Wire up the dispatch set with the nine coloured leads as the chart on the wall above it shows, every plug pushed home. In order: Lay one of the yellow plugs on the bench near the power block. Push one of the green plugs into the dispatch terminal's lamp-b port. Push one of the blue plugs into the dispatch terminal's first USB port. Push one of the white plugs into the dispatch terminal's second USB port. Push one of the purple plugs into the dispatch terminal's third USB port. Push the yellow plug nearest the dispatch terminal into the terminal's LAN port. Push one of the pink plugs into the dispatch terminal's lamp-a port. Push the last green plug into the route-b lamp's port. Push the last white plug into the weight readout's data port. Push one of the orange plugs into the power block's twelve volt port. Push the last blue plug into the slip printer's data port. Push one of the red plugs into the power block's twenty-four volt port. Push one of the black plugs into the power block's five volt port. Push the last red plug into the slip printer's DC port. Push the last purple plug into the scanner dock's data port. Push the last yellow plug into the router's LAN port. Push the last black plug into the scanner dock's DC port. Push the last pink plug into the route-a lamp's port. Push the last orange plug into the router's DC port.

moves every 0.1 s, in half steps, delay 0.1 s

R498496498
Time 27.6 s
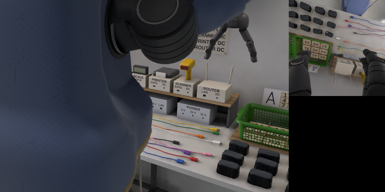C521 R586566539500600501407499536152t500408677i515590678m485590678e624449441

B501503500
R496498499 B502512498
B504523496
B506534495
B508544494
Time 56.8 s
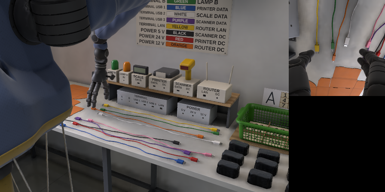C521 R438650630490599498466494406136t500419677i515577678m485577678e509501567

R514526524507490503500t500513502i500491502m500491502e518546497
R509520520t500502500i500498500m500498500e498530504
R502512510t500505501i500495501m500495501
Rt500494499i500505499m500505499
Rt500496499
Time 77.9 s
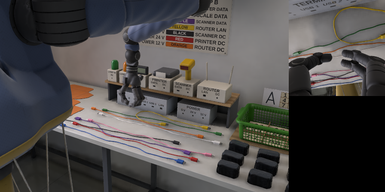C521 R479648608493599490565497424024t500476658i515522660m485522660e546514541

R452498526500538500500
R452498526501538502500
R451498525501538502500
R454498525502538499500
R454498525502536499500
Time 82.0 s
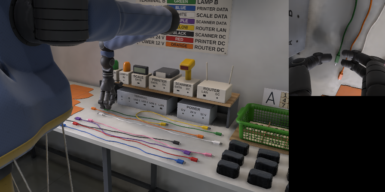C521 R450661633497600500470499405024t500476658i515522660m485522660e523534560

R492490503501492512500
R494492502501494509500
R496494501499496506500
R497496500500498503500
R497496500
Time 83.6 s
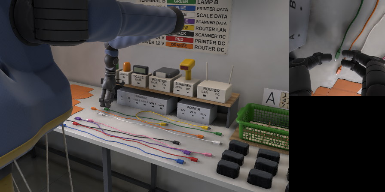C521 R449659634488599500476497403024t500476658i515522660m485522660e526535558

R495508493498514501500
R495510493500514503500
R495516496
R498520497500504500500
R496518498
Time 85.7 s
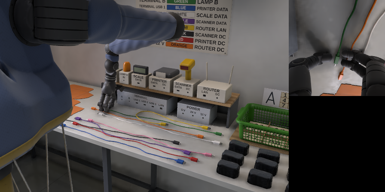C521 R448666633487599500466496406020t500478659i515521660m485521660e526541557

Rt500503500i500495500m500495500
Rt500503500i500496501m500495500
Rt500503500i500496501m500495500
Rt500503500i500496501m500495500
Rt500499500i500496501m500495500
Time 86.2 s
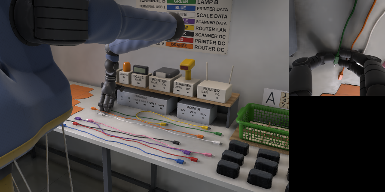C521 R448666633487599500466496406008t500483659i515514660m485513660e526541557

Rt500502499i500499500m500498499
Rt500508495i500494497m500494496
Rt500514492i500491495m500490494
Rt500514492i500490495m500489494
hold
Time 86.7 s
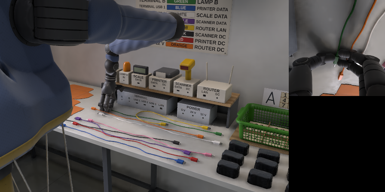C521 R449666633487599500466496406005t500484658i515512659m485512660e526541557

hold
hold
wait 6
R498488497
R498474497
R502452496
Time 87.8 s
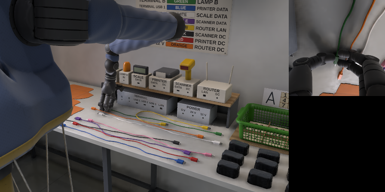C521 R448664632487599501466496406005t500485658i515512659m485512660e527540557

R505434494500502500500
R505426489500510500500
R505436487500520500500e521468488
R505460489500530500500
R509486491498534501500
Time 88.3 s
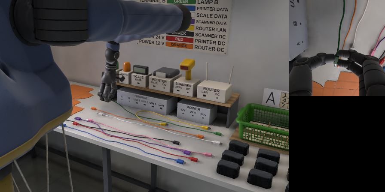C521 R450648630487599503453497412005t500485658i515512659m485512660e533531553

R509502491497536500500
R510502493499538498500
R510500493500536500500
R511498492500536500500
R510498490500536500500
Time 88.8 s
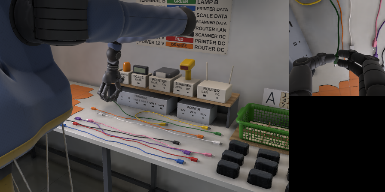C521 R454649628488599506426496433005t500485658i515512659m485512660e537535549

R507500493500536500500
R510502493502538499500
R510500493500538497500
R510498493499536498500e507504493
R509498491500536500500
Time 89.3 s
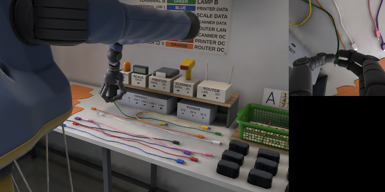C521 R457649627492599510407496462005t500485658i515512659m485512660e540538546

R509500491500536500500
R509500491500536500500
R510500493502538499500e505502494
R510500493500538497500e503478500
R510498493499536498500e499474506
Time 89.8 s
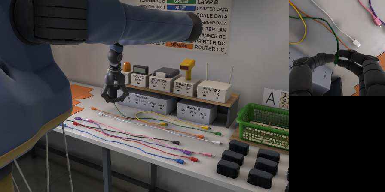C521 R461650625496599513400496497005t500485658i515512659m485512660e541538545

R510498493500536500500
R511498492500536500500e503496498
R513500494500538500500e500480503
R514504502500536500500e496484505
R518512512499532498500e493500507
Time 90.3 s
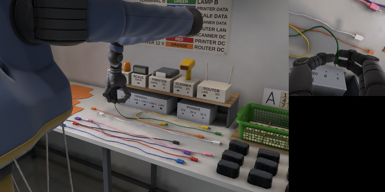C521 R464651624500599513405496531005t500485658i515512659m485512660e542533545

R525522529499522498500
R529528541502512499500
R522522538
R513514525
R506506513
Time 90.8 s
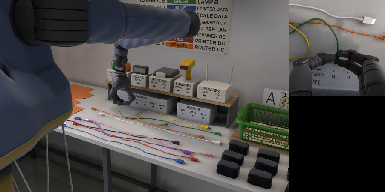C521 R471657633502599513409496541005t500485658i515512659m485512660e539537547

R501502504
hold
hold
hold
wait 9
R505498507497500500500
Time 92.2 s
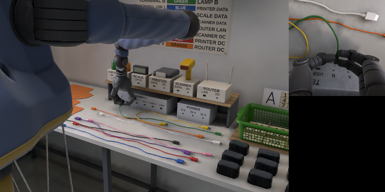C521 R471657633502599513409496541005t500485658i515512659m485512660e539537547

R510498515
R511498519
R510500518499500498500
R505500511
R500502507
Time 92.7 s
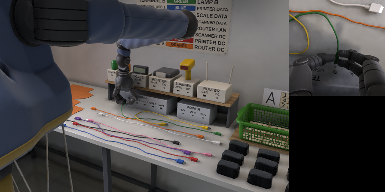C521 R474658637502599512409497541005t500485658i515512659m485512660e537537549

R499502506
R501502504
R502500506
R503500508
R503500508
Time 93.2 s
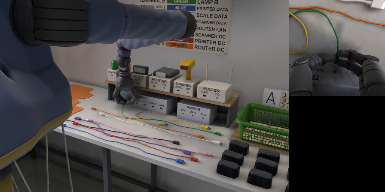C521 R475659639502599512409497541005t500485658i515512659m485512660e536538549

R503498508
R503498508
R502498506e495498503
Re497496502
hold
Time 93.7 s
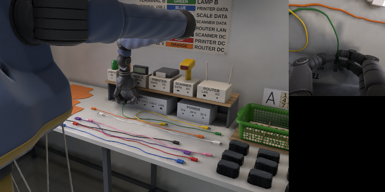C521 R475659640503599512409497541005t500485658i515511659m485512660e536537550

hold
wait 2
R505498511
R509498516
R510496518
R510498518
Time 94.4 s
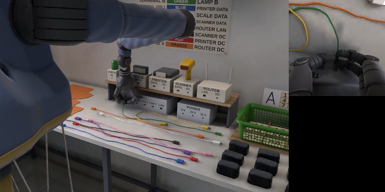C521 R476659640503599512409498541005t500485658i515511658m485512660e535537550

hold
R505498511
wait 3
R503498505
R500496500t500514492i500491496m500488494
Rt500510495i500495498m500492496
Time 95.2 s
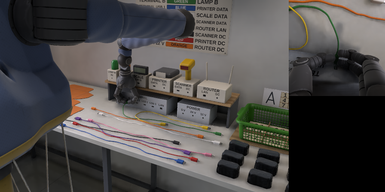C521 R476659641503599512409497541005t500485658i515511658m485512660e536537550

R500498500t500502498i500502500m500500499
Rt500496500i500506502m500505500
Ri500507501m500506500
Rt500495501i500506502m500505501
Rt500498501i500503501m500505501
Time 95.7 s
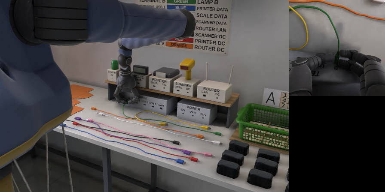C521 R477659641503599512409498541013t500481658i515517660m485516659e536537550

hold
Ri500499500m500504501
R495496496
R491496491
R489496488m500500501
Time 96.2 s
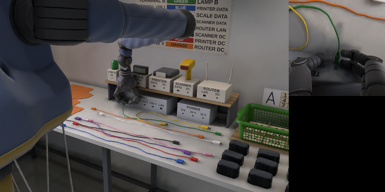C521 R476659641502599512409497541017t500480659i515518660m485520660e536537550

R491496487m500498500
hold
R496498498t500501499
Rt500505500i500496500m500495500
R497498500i500495500m500494500
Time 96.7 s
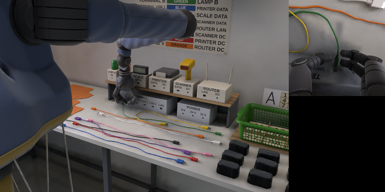C521 R475658639502599512409497541016t500480659i515518660m485519660e536537549

Rt500504500i500495500
Rt500499500i500495500m500494500
Ri500495500m500499500
Ri500494499m500500499
Ri500494500
